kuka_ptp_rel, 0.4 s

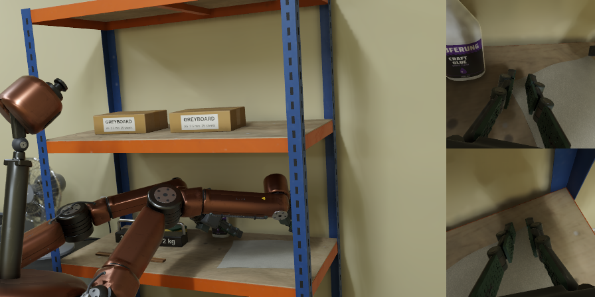R joints 133 23 125 74 97 58 112, 900 -528 43, 68 -7 -73, -11 -99 -1, 22. L joints 124 11 -76 37 -105 52 -143, 852 -302 41, 73 -34 -59, -42 -91 0, 21. Torso joints 170. Camera -779 -1003 603, 90 40 -14, 39 -92 -7

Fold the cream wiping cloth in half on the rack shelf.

R: PTP_REL {A1 -2.08, A2 1.15, A3 -1.34, A4 -4.60, A5 -4.67, A6 3.00, A7 4.34}
L: PTP_REL {A1 0.02, A2 -0.65, A3 -3.04, A4 1.84, A5 -3.39, A6 -0.28, A7 7.17}
